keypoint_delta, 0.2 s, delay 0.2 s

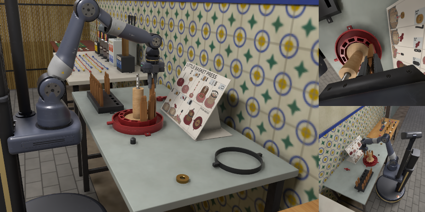R -26 399 1446, 0 100 0, 92 0 39, 13. Base. Camera 587, 1 33 94, 100 -3 0

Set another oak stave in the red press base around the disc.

R510515471506501502495501497 B500500500
